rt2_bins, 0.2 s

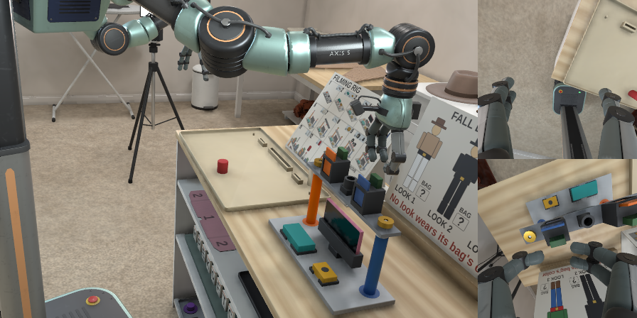R 429 -716 263, 0 0 -100, 54 84 0, 35, tips 0 -27 129, 12 26 131, -12 25 131. L 565 181 217, 0 0 -100, 0 -100 0, 126, tips 0 75 145, 12 -74 147, -12 -74 147. Base. Camera -333 -1216 643, 57 71 -41, 80 -60 8

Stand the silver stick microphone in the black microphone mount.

0 126 128 129 128 128 128 183 128 128 128 128 128 128 128 128 128 126 128 129 128 128 128 0 128 128 128 128 128 128 128 128 128 142 127 128
